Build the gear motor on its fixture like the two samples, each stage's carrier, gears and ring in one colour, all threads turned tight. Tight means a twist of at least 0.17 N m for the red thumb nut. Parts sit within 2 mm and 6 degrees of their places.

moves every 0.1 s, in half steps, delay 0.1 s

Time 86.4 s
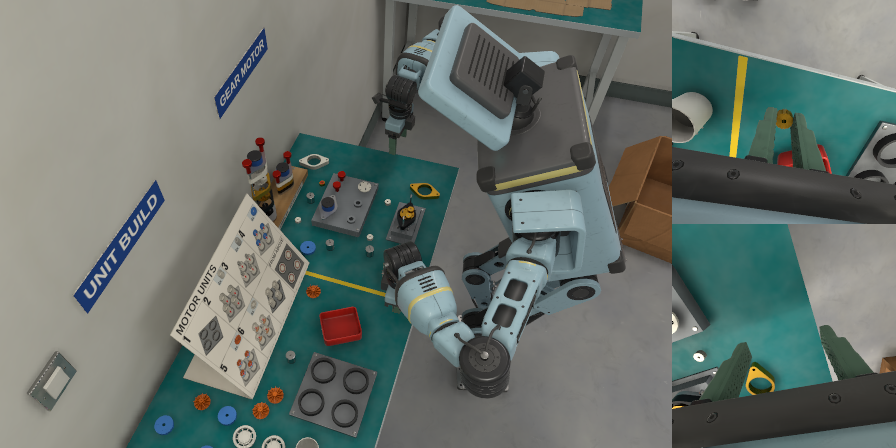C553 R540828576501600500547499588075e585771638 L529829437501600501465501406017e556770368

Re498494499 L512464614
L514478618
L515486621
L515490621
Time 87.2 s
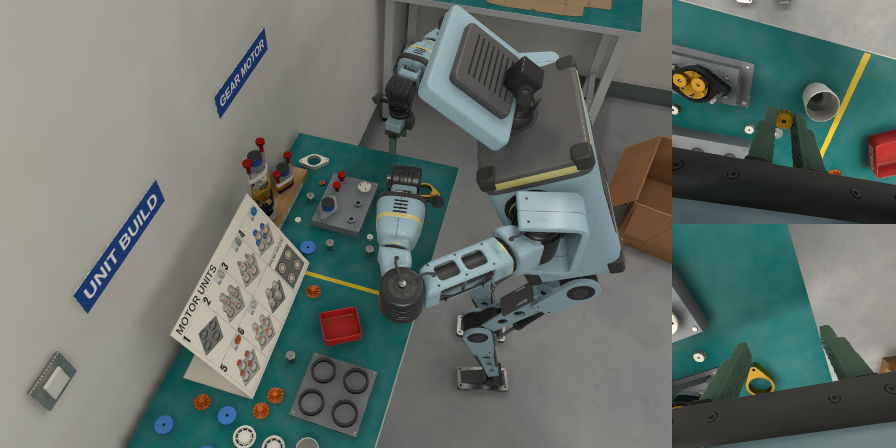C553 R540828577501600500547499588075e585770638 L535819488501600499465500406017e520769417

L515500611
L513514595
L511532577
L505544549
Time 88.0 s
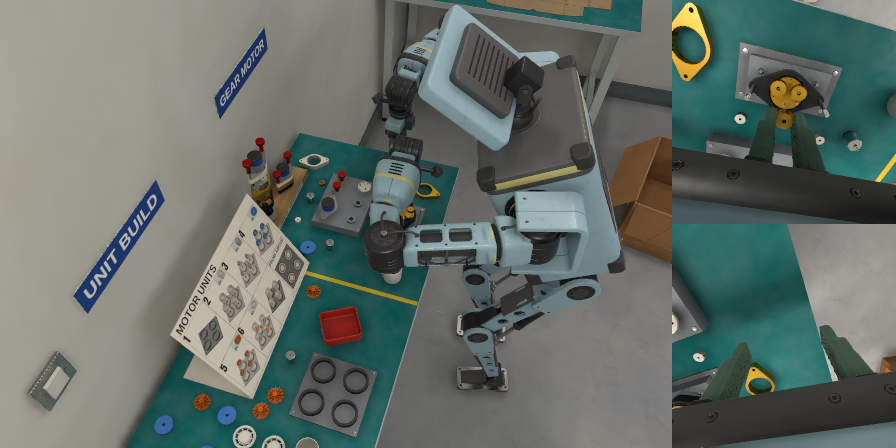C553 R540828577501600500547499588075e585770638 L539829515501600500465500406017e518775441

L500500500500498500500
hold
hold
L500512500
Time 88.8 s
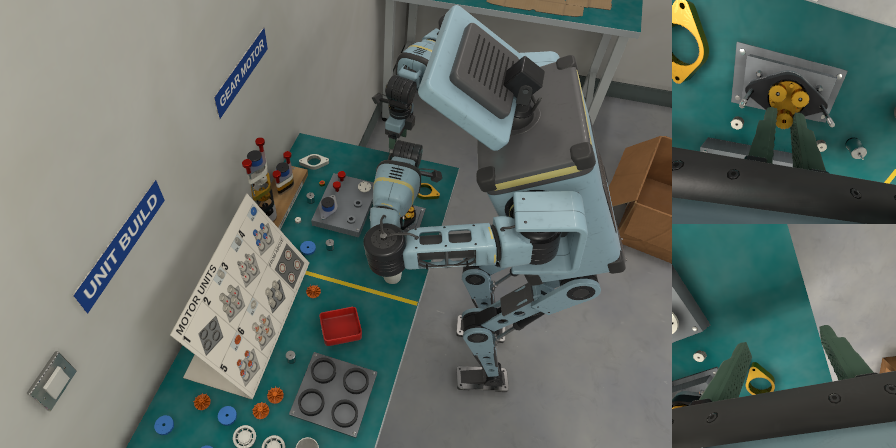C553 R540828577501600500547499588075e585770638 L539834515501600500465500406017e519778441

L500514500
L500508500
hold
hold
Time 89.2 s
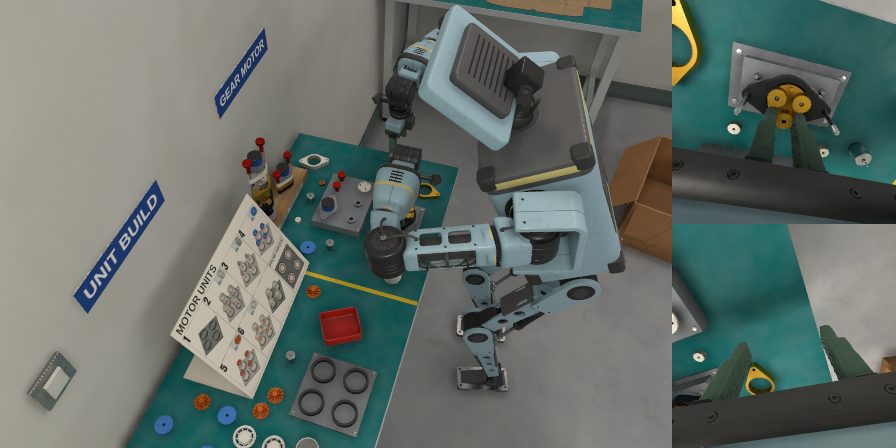C553 R540828577501600500547499588075e585770638 L539836515501600500465500406017e519779441

L500500500500500500510
L500500500500500500507
hold
hold
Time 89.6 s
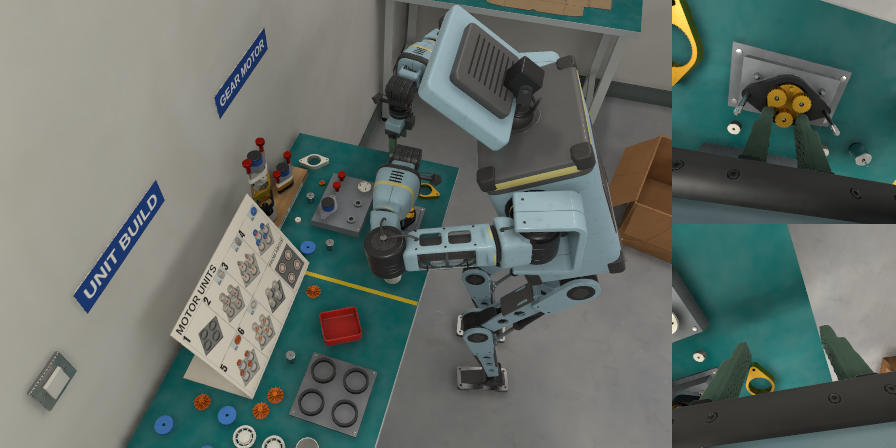C553 R540828577501600500547499588075e585770638 L539836515501600500465500406024e519779441

L500488500
L500464500e496474502
R508500488499500497500 L492440494e494458494
R521500466 L474422485
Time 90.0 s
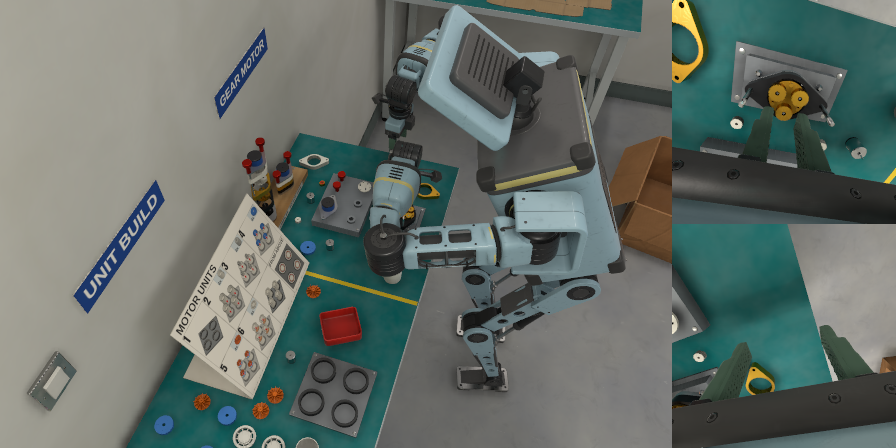C553 R541828576502600500547499588075e585770638 L538829515501600500465500406024e518774440

R536500440496500495500 L446434466500500500503
R551500414496502492500 L416464449
R561502399495500489500 L399490439
R562506397495500489500 L393504437498502499500
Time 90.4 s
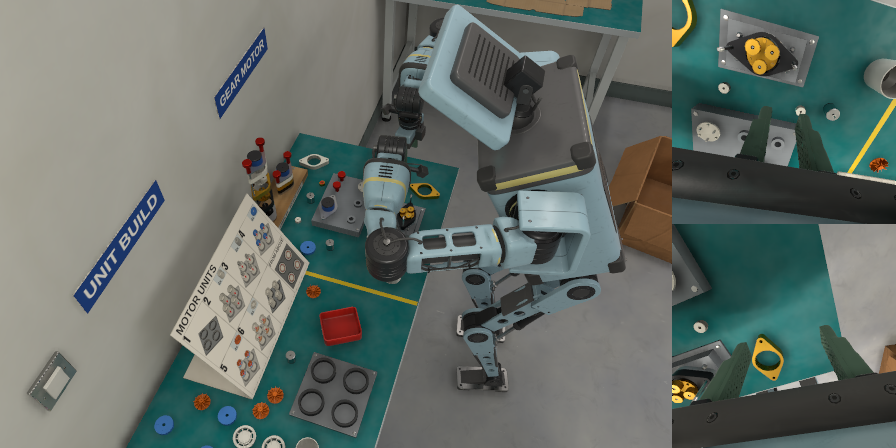C553 R551828558507600497547499588075e574773632 L521820505501600500465501406027e518769428

R550516418494500491500e442516454 L394512439498502499504
R533528447 L394512439e509498451
R515524474498500496500 L399516439e508498462
R507512490 L404518445e507504476
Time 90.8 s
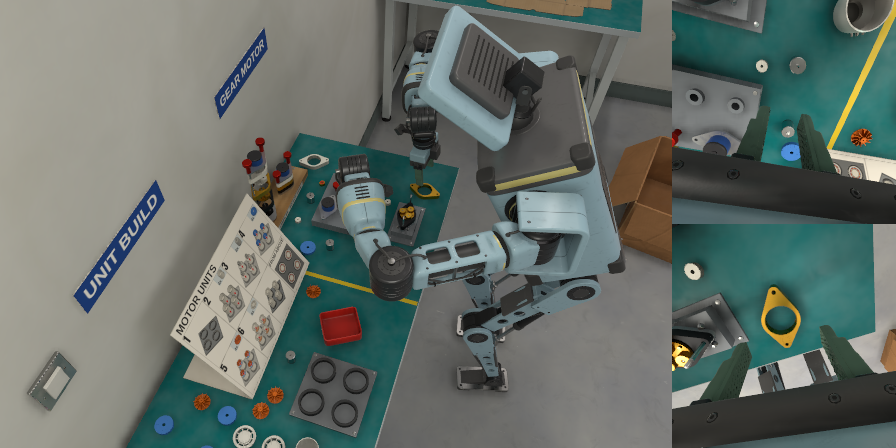C553 R559832545512599495547499588075e565777624 L498822492502600500465501406031e520769419

L420526454e504510486
L446528469
L474524485502500501503
L492512494
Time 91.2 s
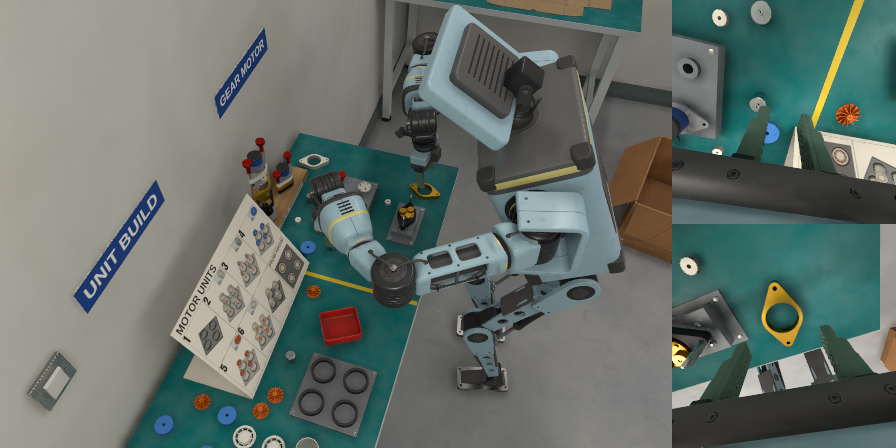C553 R559833545512599495547499588075e565777624 L486828484502600500465501406033e521772416

L498502499499500502500
hold
hold
hold
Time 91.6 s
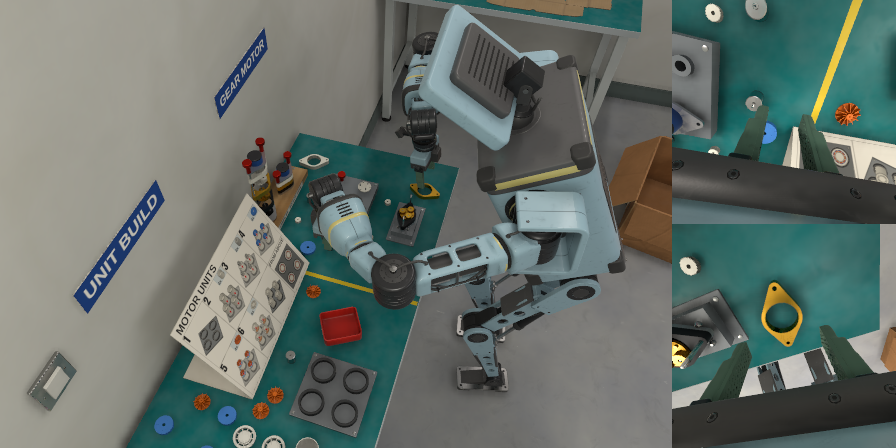C553 R559833545512599495547499588075e565777624 L485828484501600500465500406034e521772416

hold
R500522500
R499546497500502500500
R499558497
R500562500
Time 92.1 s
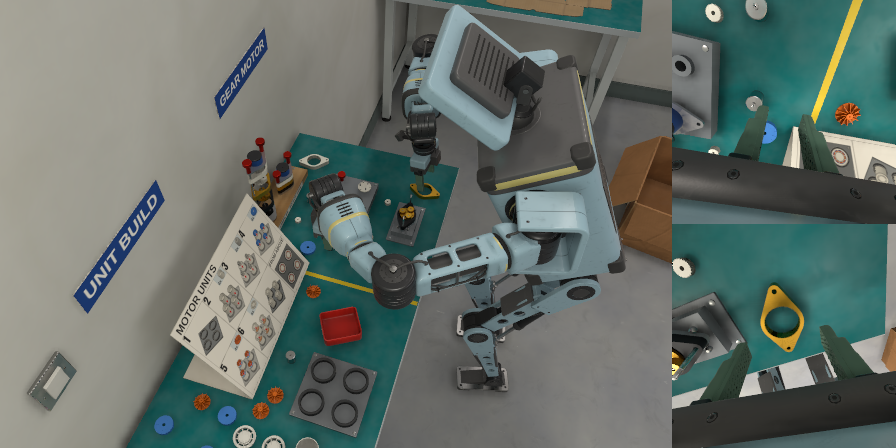C553 R559840545512599495548499588075e566782623 L485828484501600500465500406034e521772416

R500552500
R500536500
R500518500
hold
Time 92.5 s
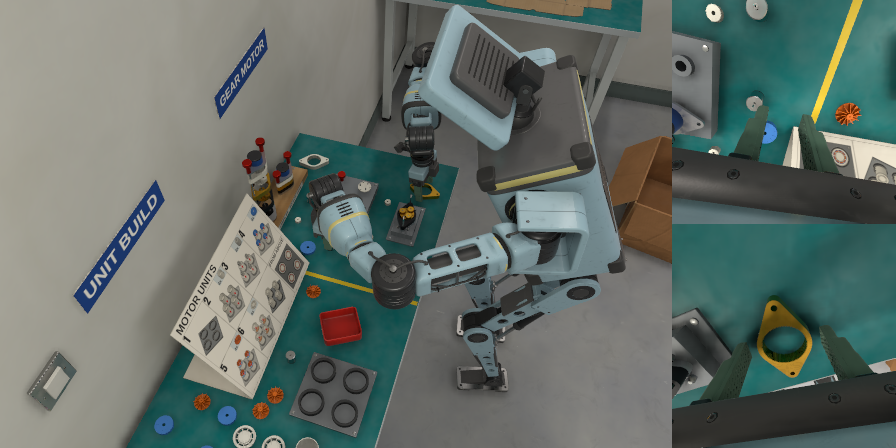C553 R559849545512599495548499588075e567786623 L485828484501600500465500407034e521772416

hold
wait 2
R500500500500500500476
hold
hold
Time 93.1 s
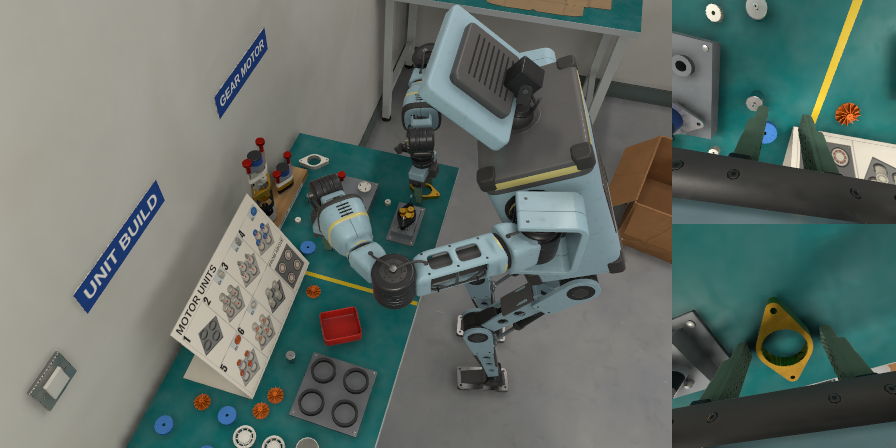C553 R559850545512599495548499588067e567786623 L485828484501600500465500406034e521772416

hold
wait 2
R500496500
R500476500
R500448500
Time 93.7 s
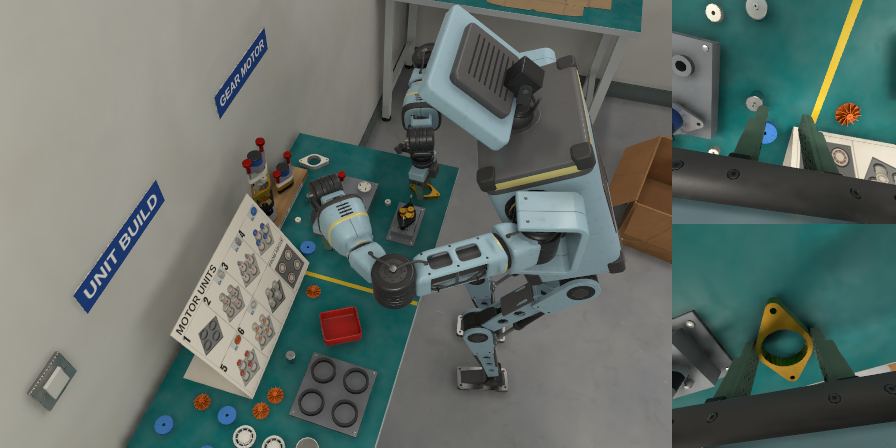C553 R559849545512599495548499588056e567786623 L485828484501600500465500406034e521772416

R499418497500502500500
R496400492500510500500
R484410470502538501500e466450479
R471430447503570502500e448460455
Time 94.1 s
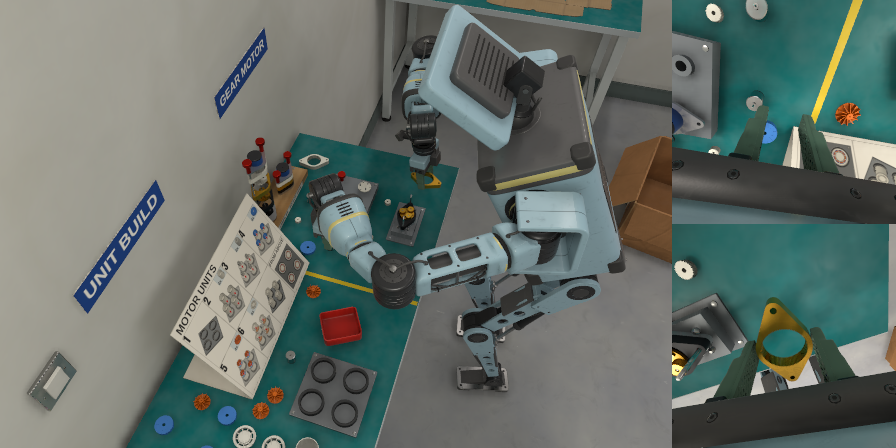C553 R558831544511599494554499584056e562776622 L485828484501600500465500406034e521772416

R463456434503588502500e446478444
R460474430502592504500e450488442
R460482430501594503500e453492437
R461486433497594501500e461494440
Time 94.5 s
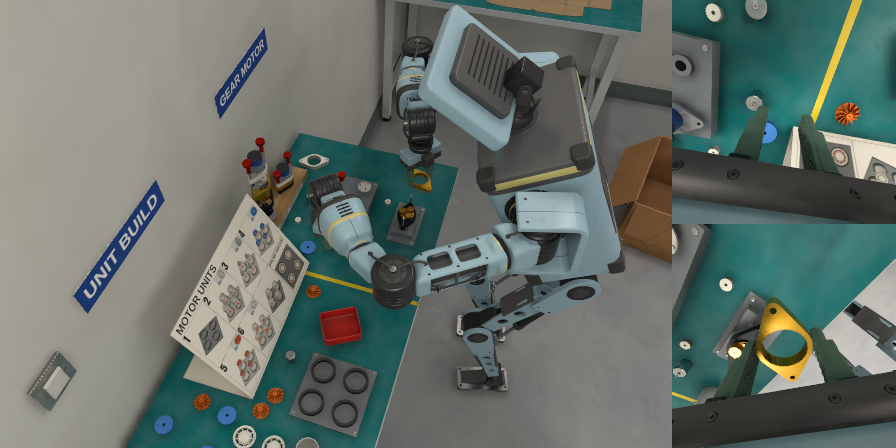C553 R550822529504600492594499534056e551772608 L485828484501600500465500406034e521772416

R463492437496588502500
R469502443494578501500
R478518461496554499500
R487528479497530501500
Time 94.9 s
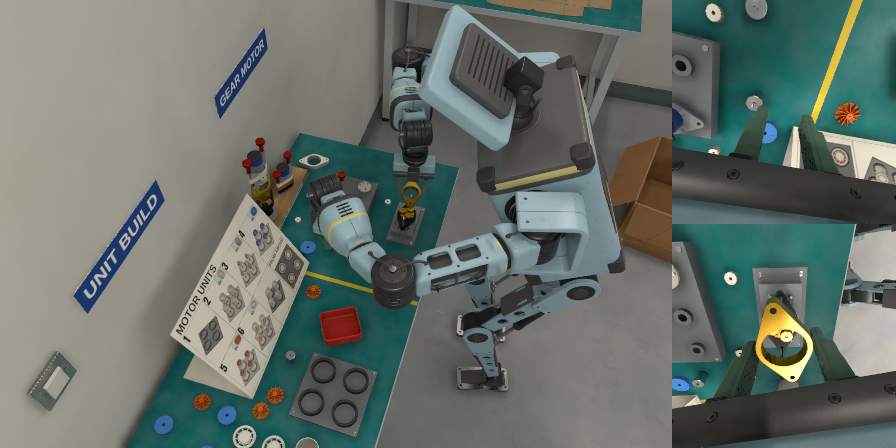C553 R542823515498599489595499470056e545773598 L485828484501600500465500406034e521772416

R497520493
R501508498500502500500
hold
hold
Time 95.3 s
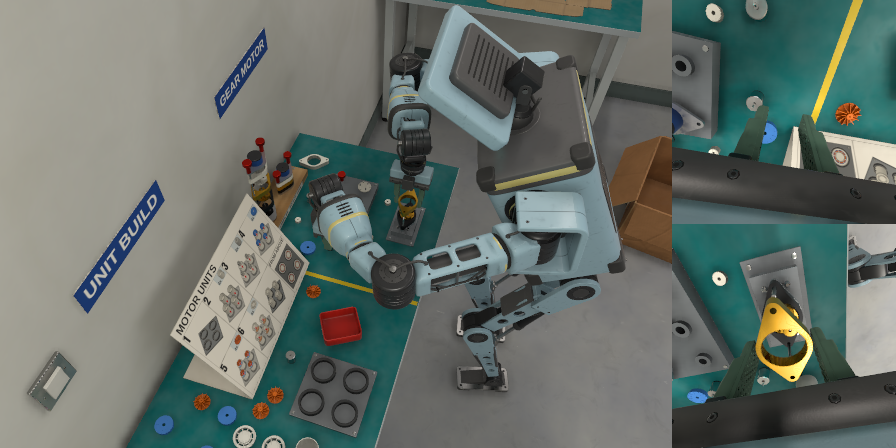C553 R541826515497599489594499465056e545775597 L485828484501600500465500407034e521772416

hold
hold
R501498503
hold
hold
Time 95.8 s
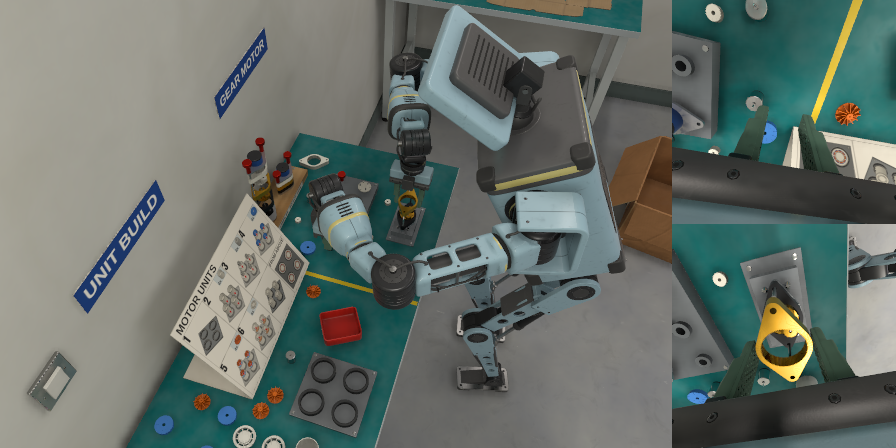C553 R541826515497599489594499465056e545775598 L485828484501600500465500406034e521772416

hold
R500508500
R500518500
R500526500
R500530500
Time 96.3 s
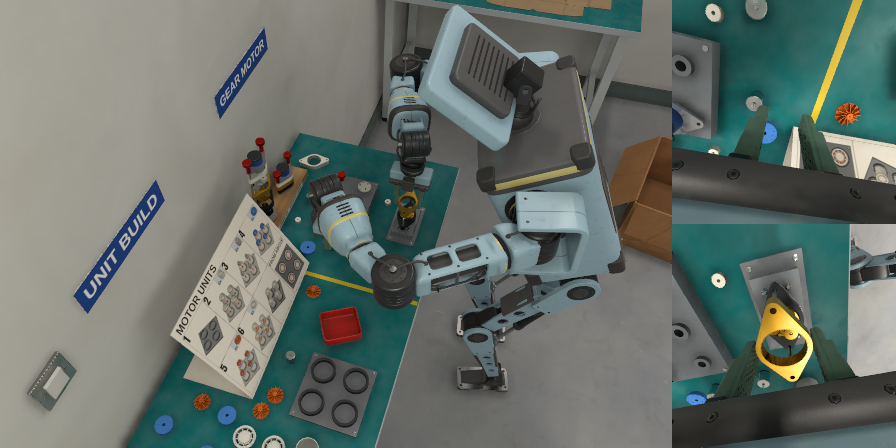C553 R541828515497599489594499465056e546777598 L485828484501600500465500406034e521772416

R500534500
R500534500
R500528500
R500520500
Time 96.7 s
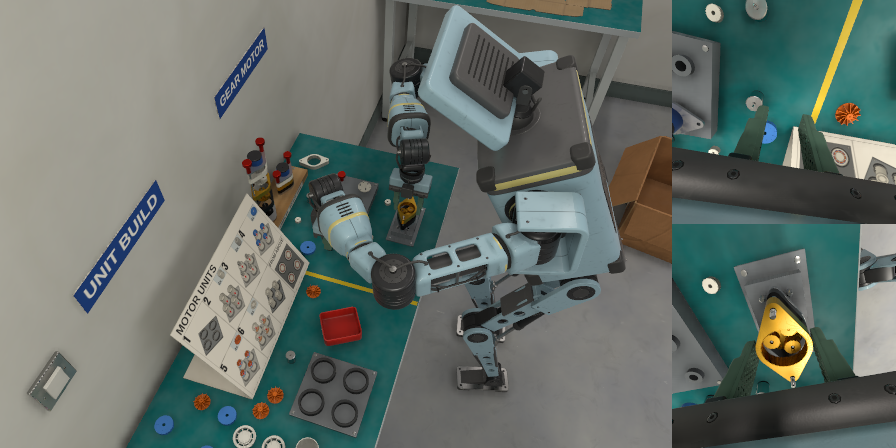C553 R541836515497599489594499465056e546782598 L485828484501600500465500406034e521772416

R500512500
R500504500
hold
hold
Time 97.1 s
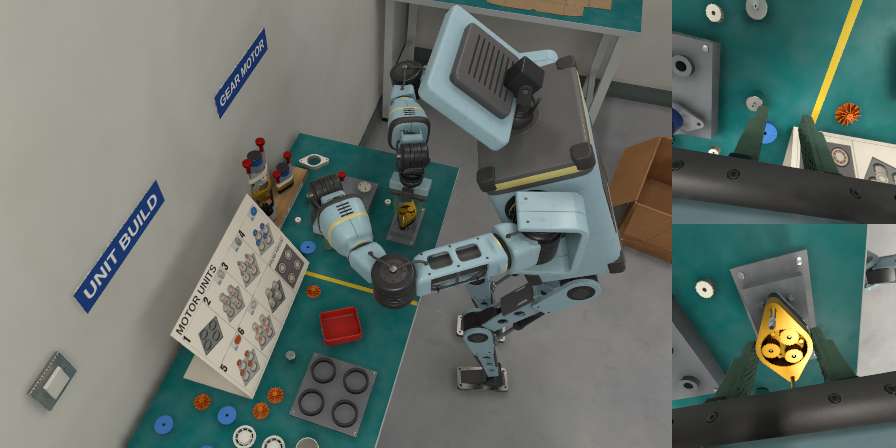C553 R542838515497599489594499465056e547783598 L485828484501600500465500406034e521772416

R500502500500500500510
R500502500500500500509
hold
hold
R500488500
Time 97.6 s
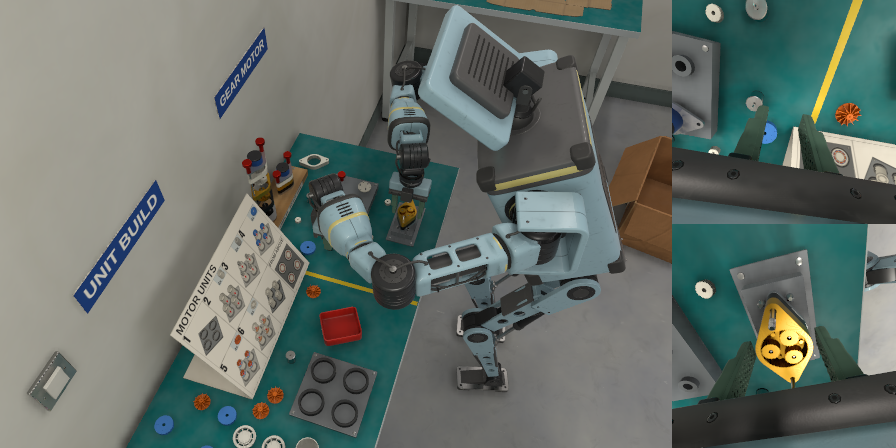C553 R542838515497599489594499465065e547783598 L485828484501600500465500406034e521772416

R500466500e494474501
R494440506500502500500
R486422514501504498500
R465434537504508498496
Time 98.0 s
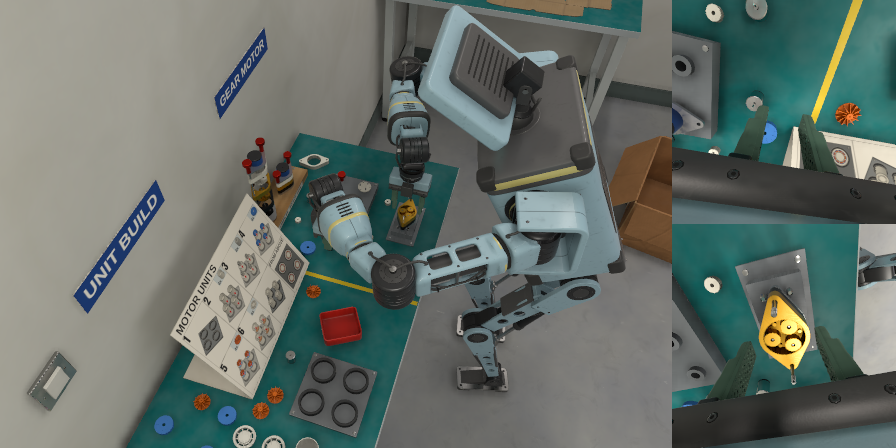C553 R541829516497599489593499464065e546775599 L485828484501600500465500406034e521772416

R440470564507516497500
R425502580508520496500
R419518585509520494500
R422528580509520494495e519500529
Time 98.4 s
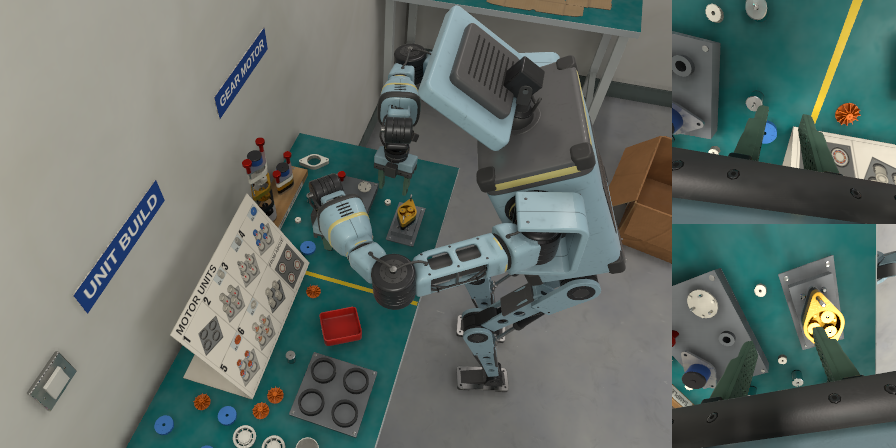C553 R527823530499600494588498453061e550773607 L485828484501600500465500406034e521772416

R427532576509520497500e514500522
R443534560507514500500
R467534535504508501500
R483526518
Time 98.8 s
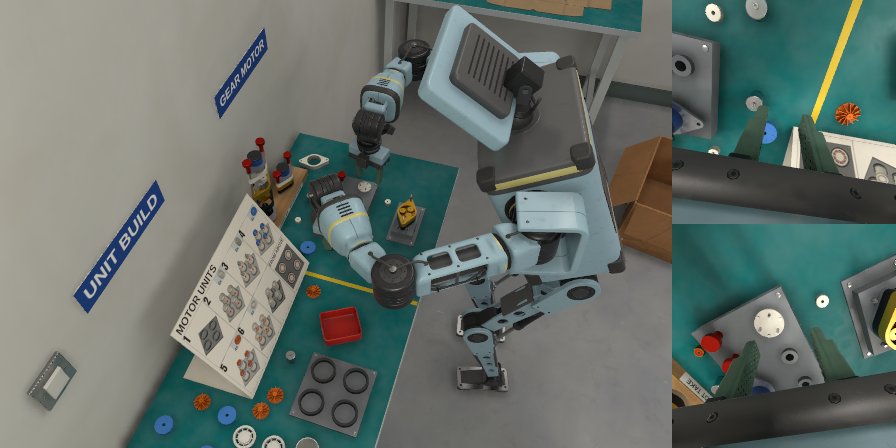C553 R513831545501600500582499443056e553774610 L485828484501600500465500406034e521772416

R494512506500502500500
hold
hold
hold
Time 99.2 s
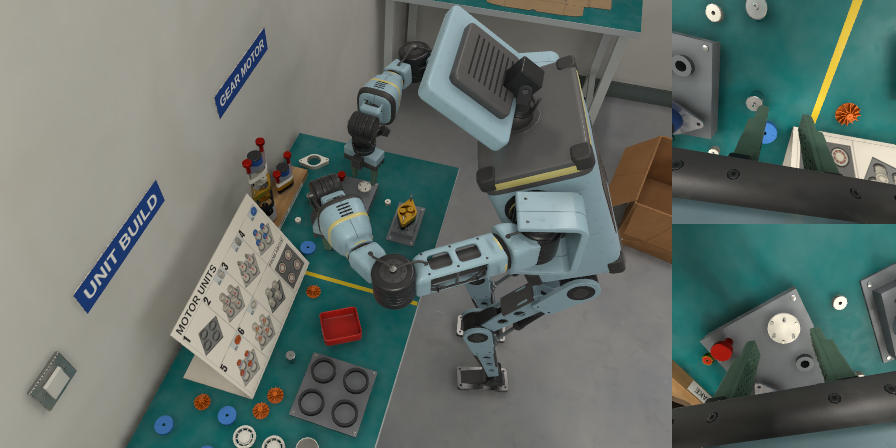C553 R512833546501600500581499441056e553775611 L485828484501600500465500406034e521772416

hold
hold
R499500497
hold
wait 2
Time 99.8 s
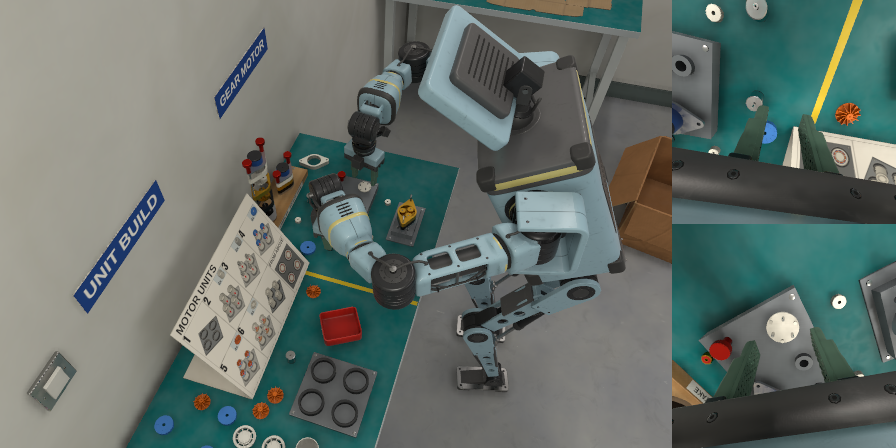C553 R512833546501600500581499441056e553775610 L485828484501600500465500406034e521772416

R501522503
R502542504
R501546503
R499534502
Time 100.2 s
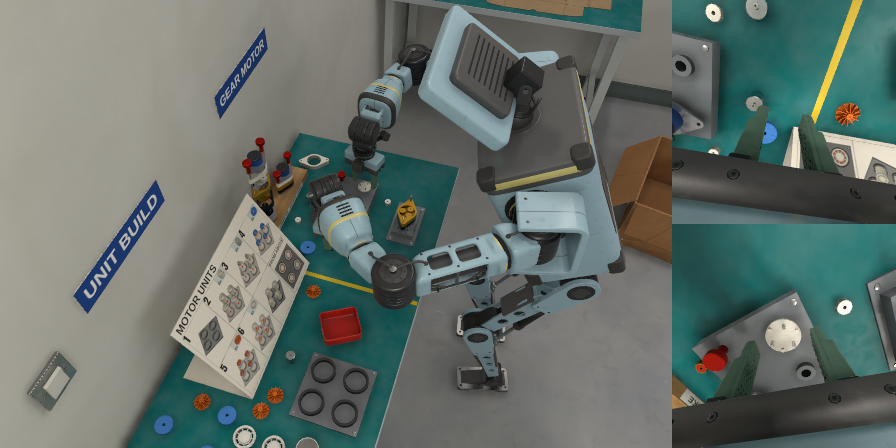C553 R512840546501600500581499441056e553779610 L485828484501600500465500406034e521772416

R501520498
hold
hold
hold
R500500500500500500480
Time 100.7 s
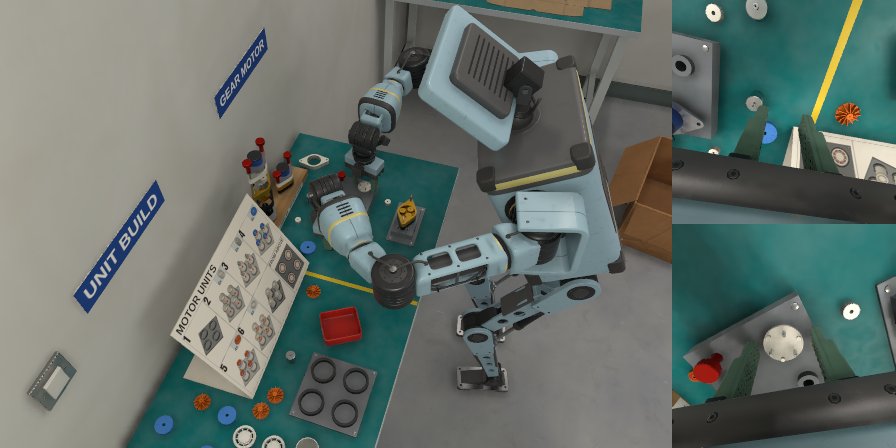C553 R512843546501600500581499442056e553780610 L485828484501600500465500406034e521772416

hold
hold
hold
R500486500
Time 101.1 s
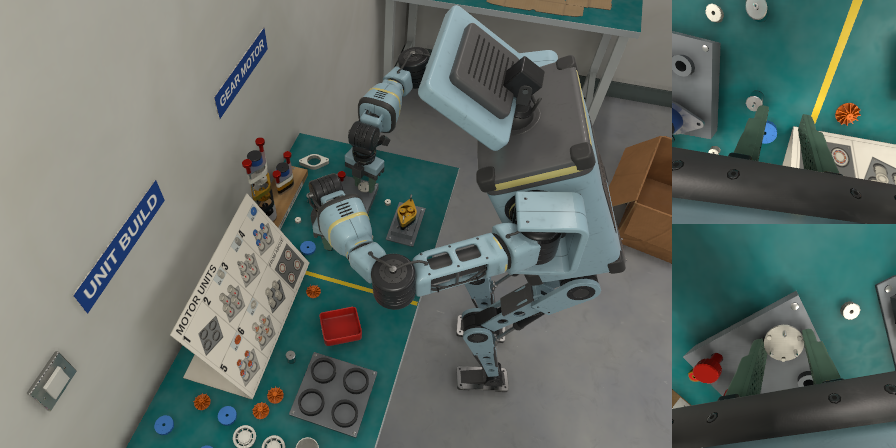C553 R512843546501600500581499442040e553780610 L485828484501600500465500406034e521772416

R500464500
R506438494e494464501
R516416484
R535414463
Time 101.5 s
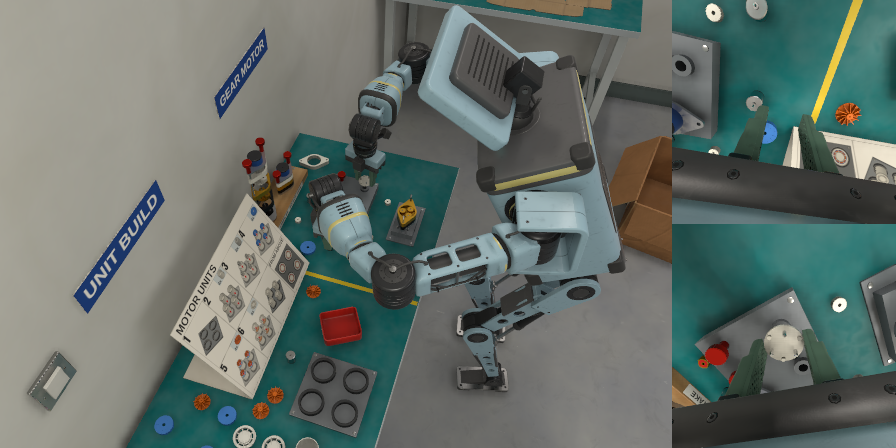C553 R513830545501600500581499441040e552773610 L485828484501600500465500406034e521772416

R558434438
R574456422
R579466415e470482451
R577476417e469482443
